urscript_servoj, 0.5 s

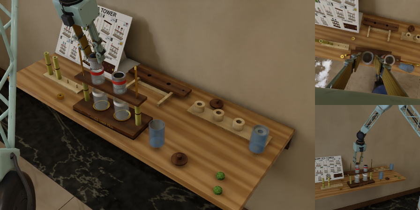R joints -23 38 106 -18 26 50, 801 274 280, 24 -5 -97, -20 -98 0, 52. Torso joints 162. Base. Camera -164 -387 957, 72 30 -63, 39 -92 0
servoj([-0.3979, 0.6554, 1.8427, -0.3119, 0.4623, 0.8708])
rq_move(179)
set_torso([0.162])
set_base([0.000, 0.000, 0.0000])

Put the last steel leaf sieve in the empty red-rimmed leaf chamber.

servoj([-0.3978, 0.6986, 1.8627, -0.3610, 0.4008, 0.9242])
rq_move(193)
set_base([0.000, 0.000, -0.0001])
